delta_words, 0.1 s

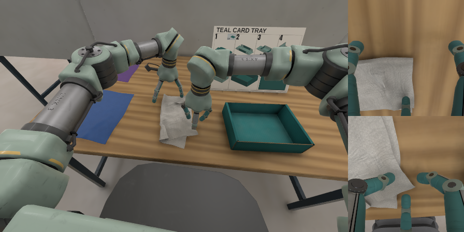R 84 430 352, 0 100 0, 75 0 -66, 43, tips 0 -30 146, 25 15 146, -26 15 147. L -43 440 541, -14 99 2, -38 -7 92, 142, tips 0 82 146, 71 -41 147, -71 -41 146. Base. Head 9 49. Camera 1278, 0 75 66, 100 0 0

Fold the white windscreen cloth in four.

R down 14 tipaway 0 open 1t500500500i500500500m500500500 L down 15 cw 1 close 1t500500500i500500500m500500500 B500500500 E501500
